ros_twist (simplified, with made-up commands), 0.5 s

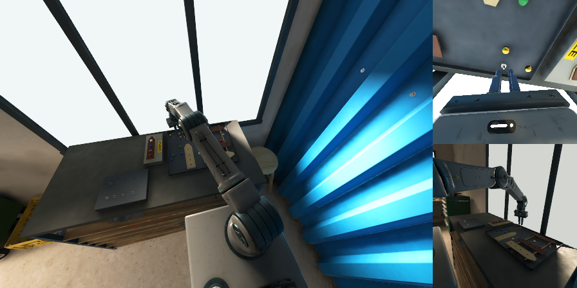R 773 220 52, 16 5 -99, -29 96 0, 14. Base. Camera -1 132 770, 62 -15 -77, -24 -97 0

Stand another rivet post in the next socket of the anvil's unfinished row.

twist: {linear: {x: 0.002, y: -0.004, z: -0.018}, angular: {x: 0.00, y: 0.00, z: 0.00}}
gripper: {position: 0.014}
cmd_vel: {linear: {x: 0.000, y: 0.000}, angular: {z: 0.000}}
